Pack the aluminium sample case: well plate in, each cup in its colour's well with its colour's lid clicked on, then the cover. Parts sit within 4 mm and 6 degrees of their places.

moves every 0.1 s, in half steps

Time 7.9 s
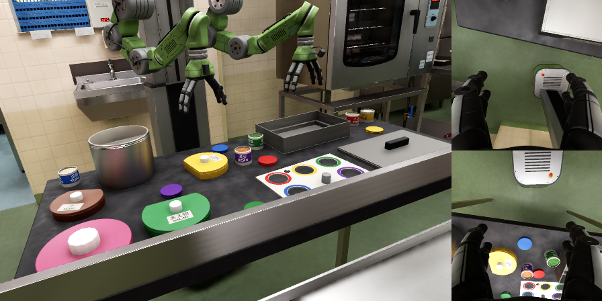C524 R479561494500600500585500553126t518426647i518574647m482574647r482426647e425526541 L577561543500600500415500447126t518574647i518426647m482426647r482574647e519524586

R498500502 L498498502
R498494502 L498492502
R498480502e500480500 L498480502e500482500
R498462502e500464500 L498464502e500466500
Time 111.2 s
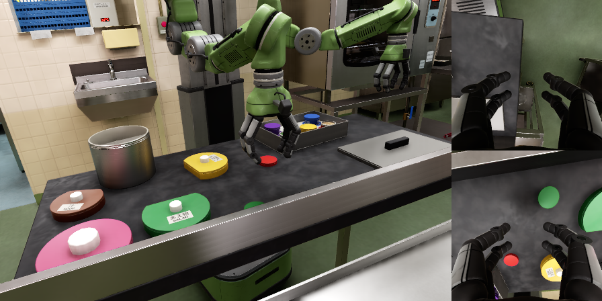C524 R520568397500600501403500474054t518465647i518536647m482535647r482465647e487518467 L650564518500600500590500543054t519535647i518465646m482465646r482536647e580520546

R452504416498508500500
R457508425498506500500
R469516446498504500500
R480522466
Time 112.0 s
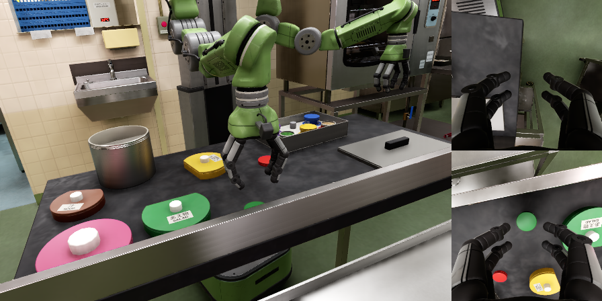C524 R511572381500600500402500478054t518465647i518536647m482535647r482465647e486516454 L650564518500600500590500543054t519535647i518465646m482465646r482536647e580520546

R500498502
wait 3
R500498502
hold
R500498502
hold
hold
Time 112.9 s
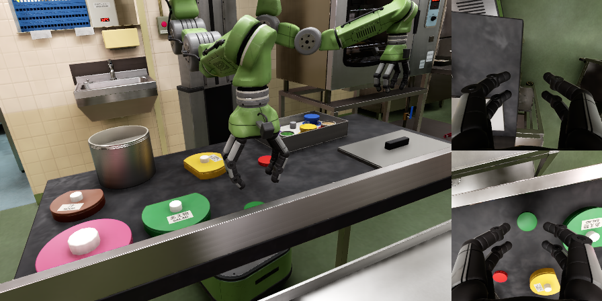C524 R511572381500600500402500478054t518465647i518536647m482535647r482465647e486516454 L650564518500600500590500543054t519535647i518465646m482465646r482536647e580520546

R498522502
R498548502
R498562502
R500562502
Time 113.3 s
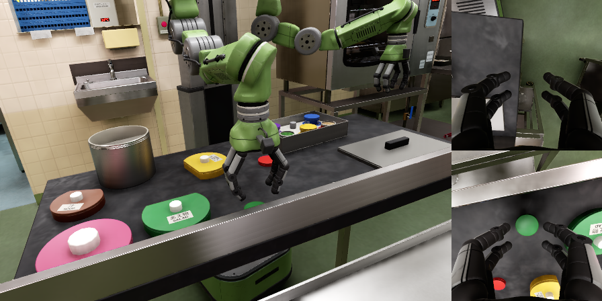C524 R511582381500600500402500478054t518465647i518536647m482535647r482465647e486520454 L650564518500600500590500543054t519535647i518465646m482465646r482536647e580520546

R500560502
R500554502
R498532502
R498512502
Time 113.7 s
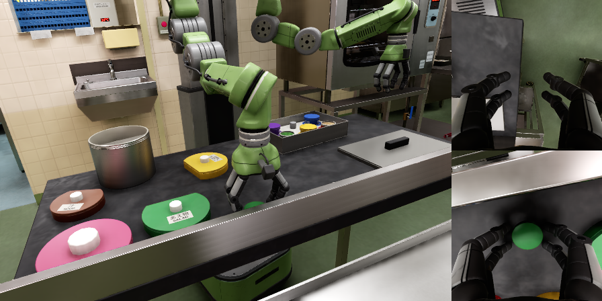C524 R512591381500600500402500478054t518465647i518535647m482535647r482465647e486522454 L650564518500600500590500543054t519535647i518465646m482465646r482536647e580520546

R497504504t500503500i500497500m500497500r500503500
Rt500509500i500492500m500491500r500509500
Rt500512500i500488500m500488500r500512500
Rt500508500i500488500m500488500r500512500
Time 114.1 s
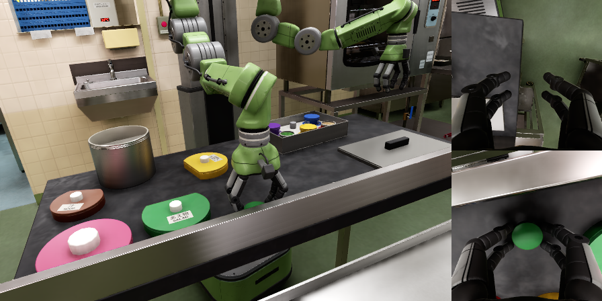C524 R512591381500600500402500478041t518473647i518529647m482530647r482470647e486522454 L650564518500600500590500543054t519535647i518465646m482465646r482536647e580520546

Rt500501500i500499500m500499500r500505500
Rt500507498i500492498m500492498r500507498
Rt500518494i500478492m500477492r500522492
Rt500527489i500464485m500464485r500534485
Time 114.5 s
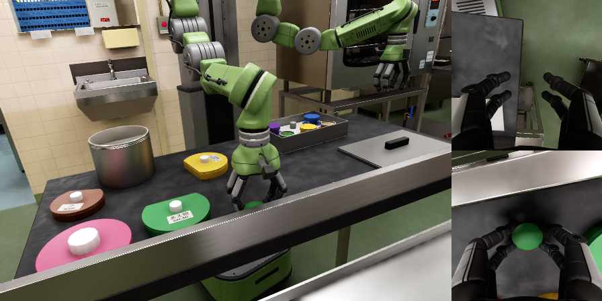C524 R512591381500600500402500478036t519475647i518527646m482528646r482474646e486522454 L650564518500600500590500543054t519535647i518465646m482465646r482536647e580520546

Rt500527488i500462482m500461483r500536483
Ri500462483r500535484
Rm500463484
Ri500463484
hold
R499498504
R499478504
R498450502
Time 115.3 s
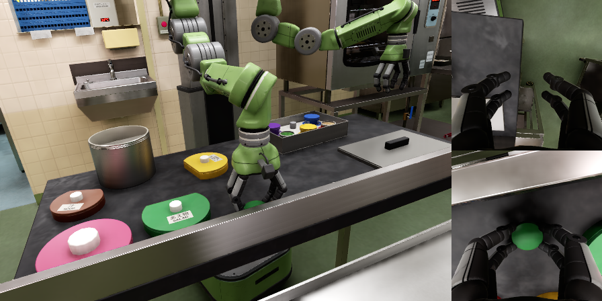C524 R512590381500600500402500478034t520476646i518527646m482527646r482475646e486522454 L650564518500600500590500543054t519535647i518465646m482465646r482536647e580520546

R498416500
R501398508
R512408537500498500500
R524432567502496500500
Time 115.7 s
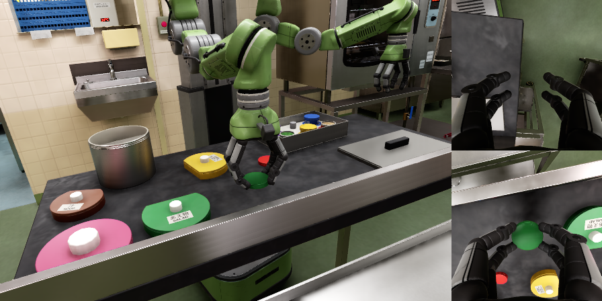C524 R513572384501600499403500478034t520476646i518527646m482527646r482475646e486517457 L650564518500600500590500543054t519535647i518465646m482465646r482536647e580520546

R534460594502494500500
R540480607502494500500
R540494613502492502500
R541498611502492500500
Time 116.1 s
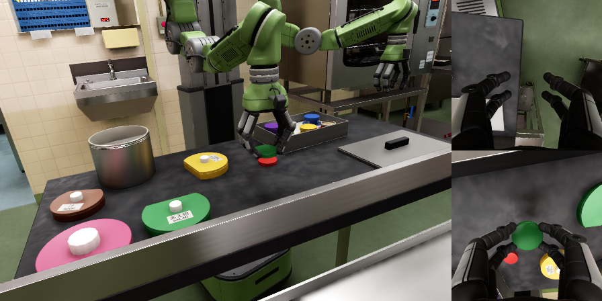C524 R521566405500600499404500473034t520476646i518527646m482527646r482475646e485519472 L650564518500600500590500543054t519535647i518465646m482465646r482536647e580520546

R539502611502492500500
R539502611502492500500
R541502611502492500500
R540500613502492500500
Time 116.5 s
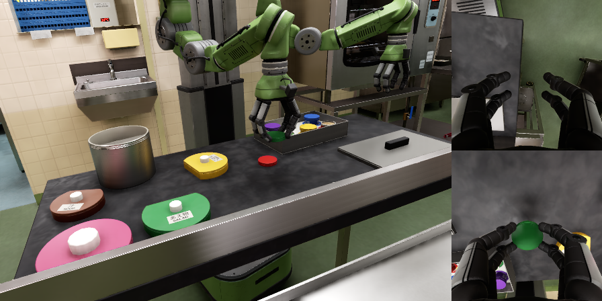C524 R530566427500600498405499468034t520477646i518527646m482527646r482475646e482522486 L650564518500600500590500543054t519535647i518465646m482465646r482536647e580520546

R540500613502494500500
R541500611502494498500t498525490i501463484m501463484r501535485
R540504613502492498500i501463484m501463484r501535485
R537506608502492500500i501463484m501463484r501535485
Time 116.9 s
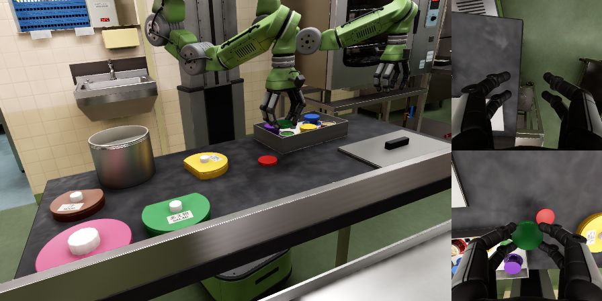C524 R539566451500600498407500463034t519476646i518527646m482527646r482475646e479524495 L650564518500600500590500543054t519535647i518465646m482465646r482536647e580520546

R530508591502494500500i501463484m501463484r501535485
R526510572502496498500i501463484m501463484r501535485
R517518552502496498500i502463484m502463484r502535485
R510522534i502463484m502463484r502535485
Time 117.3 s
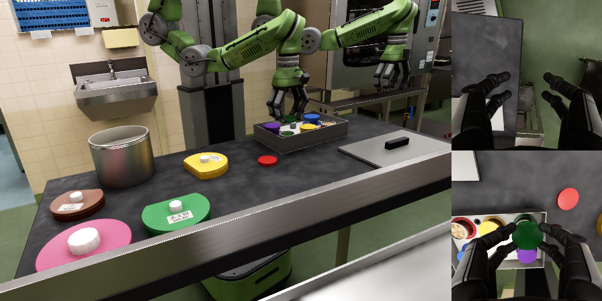C524 R546569466500600499409500459034t519476646i518527646m482527646r482475646e478526499 L650564518500600500590500543054t519535647i518465646m482465646r482536647e580520546

R503516517i502463484m502463484r502535485
R499506506i502463484m502463484r502535485
Ri502463484m502463484r502535485
Ri502463484m502463484r502535485
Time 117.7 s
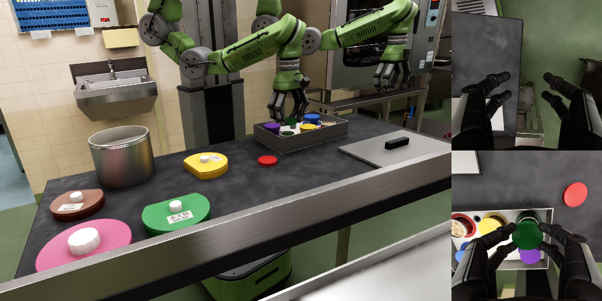C524 R546571468500600499409500459034t519476646i518527646m482527646r482475646e477527499 L650564518500600500590500543054t519535647i518465646m482465646r482536647e580520546

R498500500i502463484m502463484r502535485
Ri502463484m502463484r502535485
R498502500i502463484m502463484r502535485
R496518499i502463484m502463484r502535485
R494534499i502463484m502463484r502535485
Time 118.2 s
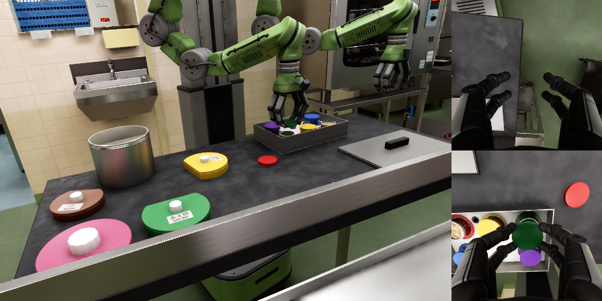C524 R546574468500600499409500459034t519476646i518527646m482527646r482475646e477528499 L650564518500600500590500543054t519535647i518465646m482465646r482536647e580520546

R494540499i502463484m502463484r502535485
R496534499i502463484m502463484r502535485
R498526500i502463484m502463484r502535485
R498522502i502463484m502463484r502535485
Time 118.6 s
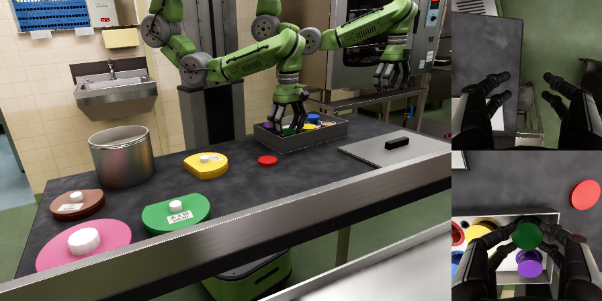C524 R546581468500600499409500459034t519476646i518527646m482527646r482475646e476532499 L650564518500600500590500543054t519535647i518465646m482465646r482536647e580520546

R498522502i502463484m502463484r502535485
R496526501i502463484m502463484r502534485
R496534501
R498540502
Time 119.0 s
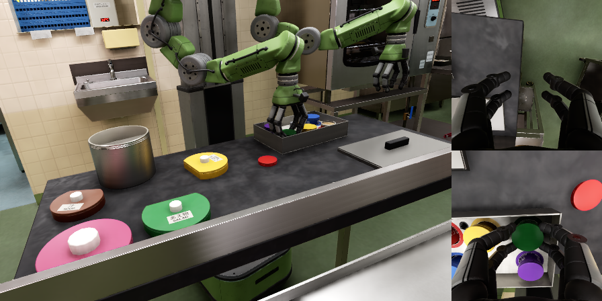C524 R546582468502600498409501459034t519477646i518527646m482528645r482476645e476533499 L650564519500600499590500543054t519535647i518465646m482465646r482536647e580520546

R496540501
R496534499
R496510499
R494492501t499519493i500471490m500471490r500526490
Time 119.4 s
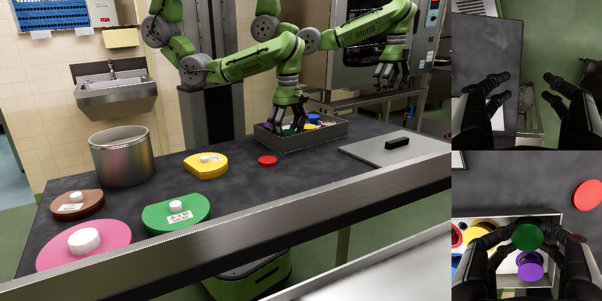C524 R546582468501600499409500459034t519477646i518527646m482528645r482476645e476533499 L650564519500600500590500543054t519535647i518465646m482465646r482536647e580520546

R494492501t500507498i500489498m500490498r500510498
R494498501t500500499i500500501m500501500r500501500
Rt500499500i500501500r500500499
Rt500499499i500501499m500501499r500500499
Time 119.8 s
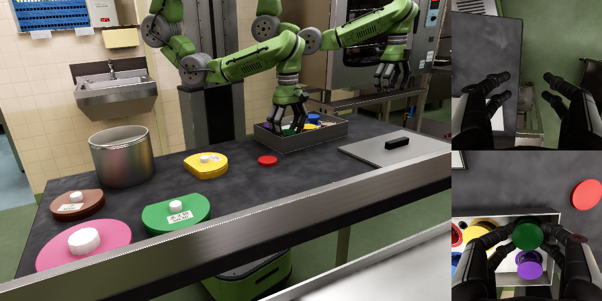C524 R546581468500600499409500459039t520474646i518530647m482530646r482473645e476532500 L650564518500600500590500543054t519535647i518465646m482465646r482536647e580520546

Rt500499500i500501499m500501500r500499500
Rt499493500i500505500m500505500r500495500
Rt499490501i500507500m500508501r500492501
Rt499491501i500507501r500491501
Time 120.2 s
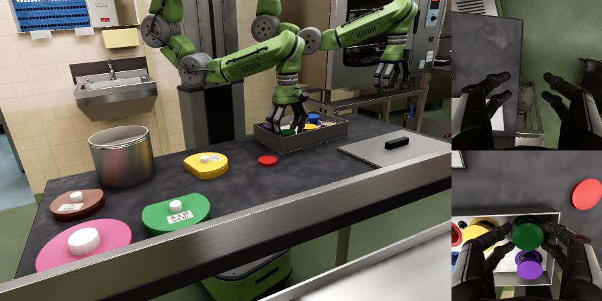C524 R546581468500600499409500459053t519465646i518534646m482535646r482467646e476532500 L650564518500600500590500543054t519535647i518465646m482465646r482536647e580520546

Rt500496501m500506501r500495501
Ri500505500m500506500
Rt500501500i500504500m500505500
hold
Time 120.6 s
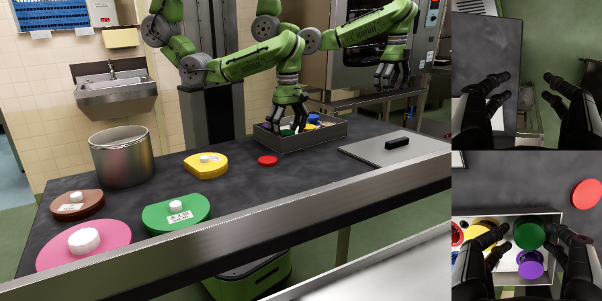C524 R546581468500600499409500459057t519465647i518537646m482538646r482465646e476532500 L650564518500600500590500543054t519535647i518465646m482465646r482536647e580520546

hold
hold
R498478500
R493456495500502500500i500501500m500503501
R475450471500512500500i500498500m500499500
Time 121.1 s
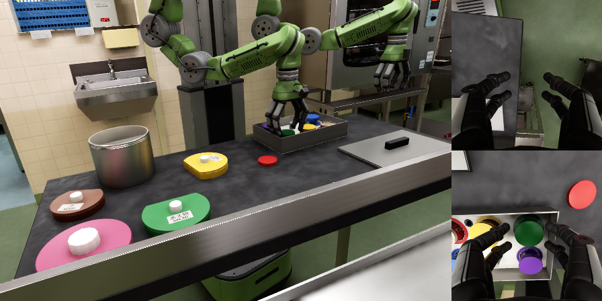C524 R545577468500600499409500460058t519465647i518539646m482540647r482465646e476530499 L650564518500600500590500543054t519535647i518465646m482465646r482536647e580520546

R457458443500524500500i500497500m500496500
R445476425500532500500i500497500m500495500
R440492418502536500500m500496500
R441502420502536500500
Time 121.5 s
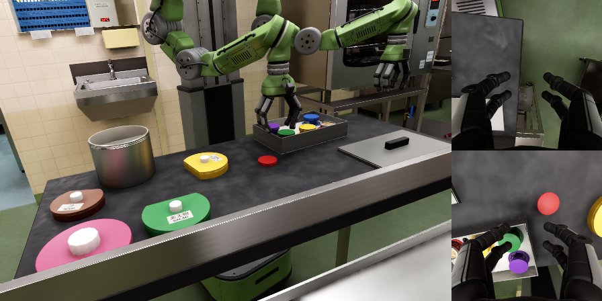C524 R535571454501600500402501480055t519465647i518536647m482536647r482465646e475528498 L650564518500600500590500543054t519535647i518465646m482465646r482536647e580520546

R448508428500532502500i500499500
R461518448498522502500
R475524469498514502500
R488518488
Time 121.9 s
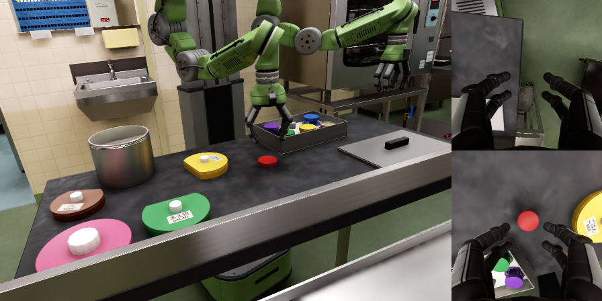C524 R526575442500600500400500497054t519465647i518535647m482535647r482465646e475529497 L650564518500600500590500543054t519535647i518465646m482465646r482536647e580520546

R494508497
hold
hold
hold
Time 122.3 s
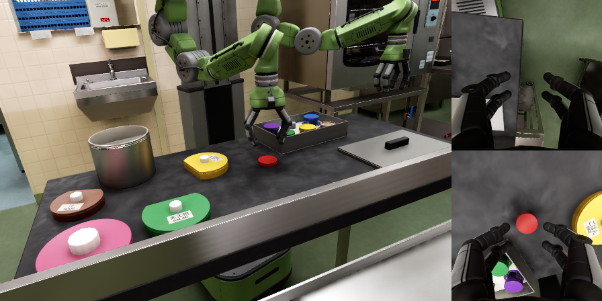C524 R526576442500600500400500498054t519465647i518535647m482535647r482465646e475530497 L650564518500600500590500543054t519535647i518465646m482465646r482536647e580520546

R498518500
R498538500
R498550502
R498552502
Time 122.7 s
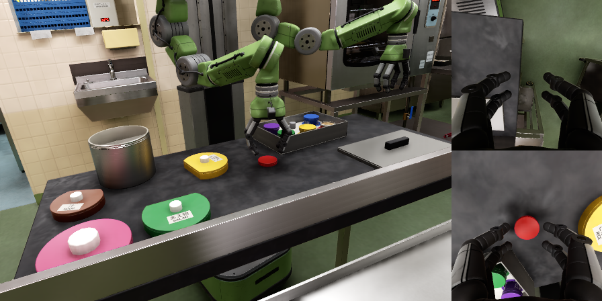C524 R526584441499600500400499498054t519465647i518535647m482535647r482465646e474533497 L650564518500600500590500543054t519535647i518465646m482465646r482536647e580520546

R498550502
R498542502
R498526502
R500512502500500498500
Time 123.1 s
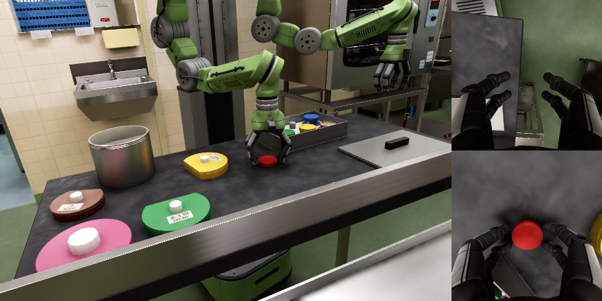C524 R526591441500600500400500498054t519465647i518535647m482535647r482465646e474536498 L650564518500600500590500543054t519535647i518465646m482465646r482536647e580520546

hold
hold
hold
Rt500506500i500494500m500494500r500505500
Rt500511500i500489500m500489500r500511500
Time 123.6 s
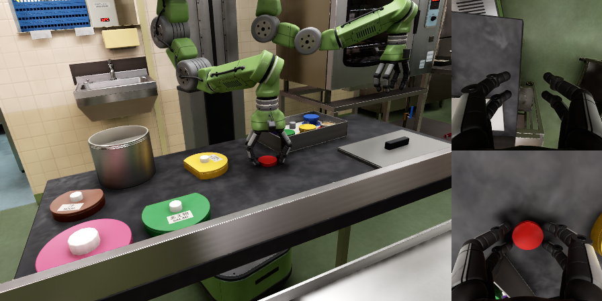C524 R526591441500600500400500498050t519468647i518534646m482534646r482466646e474536497 L650564518500600500590500543054t519535647i518465646m482465646r482536647e580520546

R496504501t500512500i500488500m500488500r500512500
Rt500506500i500489500m500488500r500511500
Rt500502499i500499500m500498500r500501500
Rt500511496i500485496m500484496r500514496
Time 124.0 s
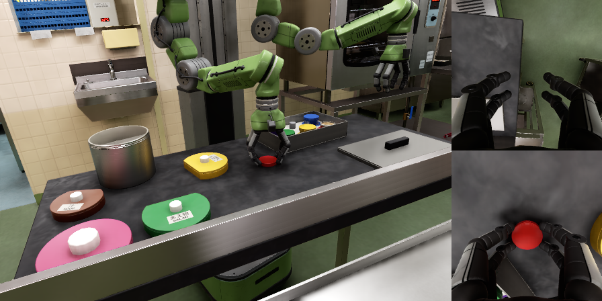C524 R526591441500600500400500498040t519473647i518529647m482529647r482473647e474536498 L650564518500600500590500543054t519535647i518465646m482465646r482536647e580520546

Rt500522492i500472489m500471489r500528489
Rt500528488i500462483m500462483r500537483
Rt499526489
Ri500464484
Rm500464485
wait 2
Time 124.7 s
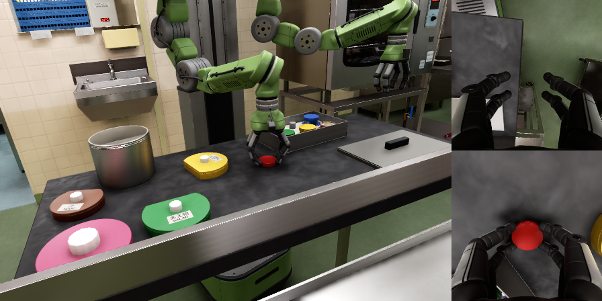C524 R526591441500600500400500498035t519476646i518527646m482527646r482475646e474536498 L650564518500600500590500543054t519535647i518465646m482465646r482536647e580520546

R498480502
R498456502
R498424500
R501408504
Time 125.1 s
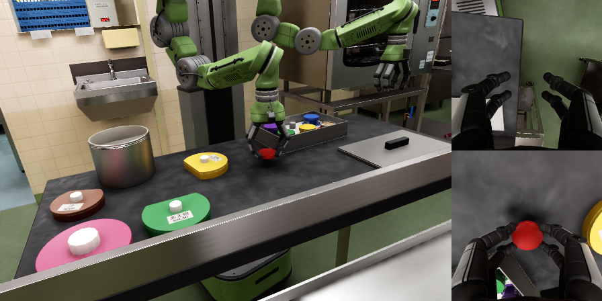C524 R526583441500600500400500498035t519476646i518527646m482527646r482475646e474533497 L650564518500600500590500543054t519535647i518465646m482465646r482536647e580520546

R523410520500496500500
R546428539500490500500
R565454555500486500500
R576474563502484500500
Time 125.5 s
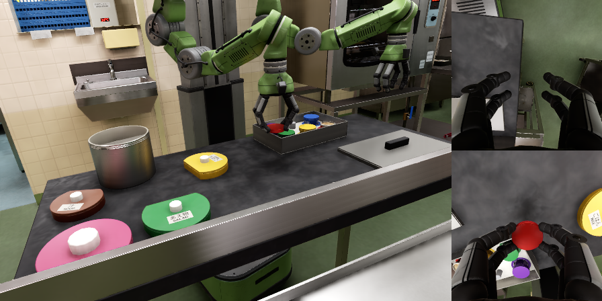C524 R535568448500600499400500492035t519476646i518527646m482527646r482475646e477527496 L650564518500600500590500543054t519535647i518465646m482465646r482536647e580520546

R582488566502482500500
R582494566500482500500
R581500568500482498500
R582500566500482498500
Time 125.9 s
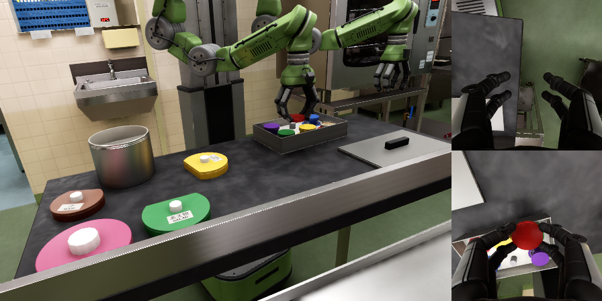C524 R553566462499600499402499479035t519476646i518527646m482527646r482475646e486525494 L650564518500600500590500543054t519535647i518465646m482465646r482536647e580520546

R582500566502482498500
R582498566502484498500
R580500565500484498500
R576502563500484498500
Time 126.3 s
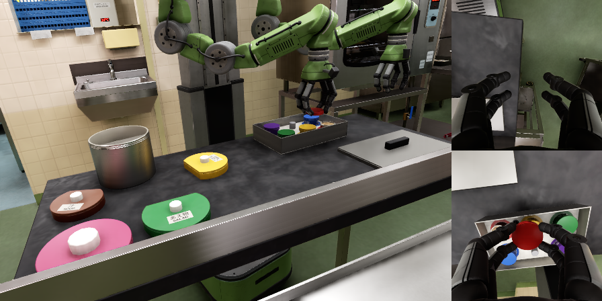C524 R571567476499600499406499467035t519476646i518527646m482527646r482475646e499524495 L650564518500600500590500543054t519535647i518465646m482465646r482536647e580520546

R564506552500486498500
R550508540501488496500
R534516526501492496500
R521520518
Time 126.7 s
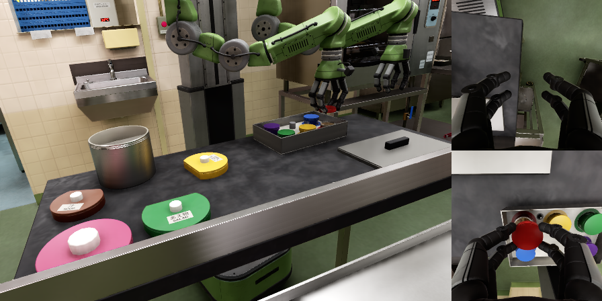C524 R583569485500600499409499459035t519476646i518527646m482527646r482475646e508523496 L650564518500600500590500543054t519535647i518465646m482465646r482536647e580520546

R509516508500498498500
R500506502
hold
hold
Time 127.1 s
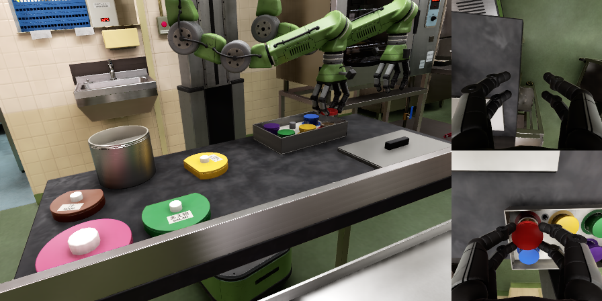C524 R584571486500600499409500458035t519476646i518527646m482527646r482475646e509524497 L650564518500600500590500543054t519535647i518465646m482465646r482536647e580520546

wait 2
Rt499524490i501464484m501464484r501534484
hold
R496498499i501464484m501464484r501534484
Ri501464484m501464484r501534484
Ri501464484m501464484r501534484
Ri501464484m501464484r501534484
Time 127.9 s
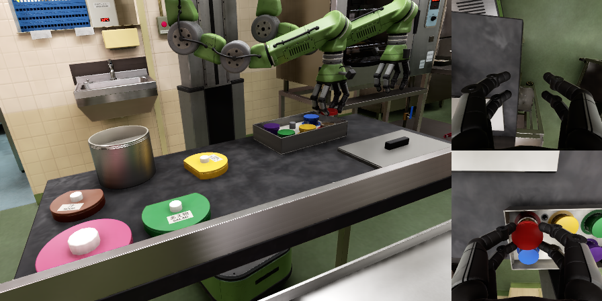C524 R584571485500600500409500458035t519476646i518527646m482527646r482475646e509524497 L650564518500600500590500543054t519535647i518465646m482465646r482536647e580520546

R498502502i501464484m501464484r501534484
R496518499i501464484m501464484r501534484
R496534499i501464484m501464484r501534484
R496540499i501464484m501464484r501534484
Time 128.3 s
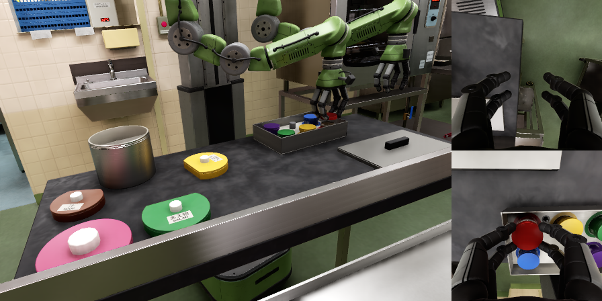C524 R584576485500600500409500458035t520476646i518527646m482527646r482475646e508526497 L650564518500600500590500543054t519535647i518465646m482465646r482536647e580520546

R496534501i501464484m501464484r501534484
R496528501i502464484m502464484r502534484
R496522499i502464484m502464484r502534484
R496520499t498524490i502464484m502464484r502534484
